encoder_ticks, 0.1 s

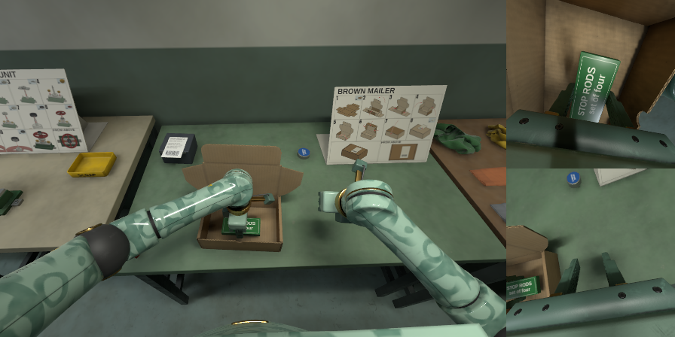R joints 9 33 -28 126 45 -107 80, 415 -233 158, 53 -5 -85, -11 -99 0, 40. L joints 45 8 -71 74 74 -103 -4, 414 23 36, -1 0 -100, -100 9 1, 54. Torso joints 438. Base. Camera 113 -3 672, 64 -3 -76, -4 -100 0
2147,2425,1728,3485,2556,827,2954,40,2559,2140,1242,2889,2892,880,2007,54,438,0,0,2048

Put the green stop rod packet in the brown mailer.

2147,2425,1728,3485,2555,827,2954,40,2549,2132,1238,2856,2867,916,1979,66,438,0,0,2048
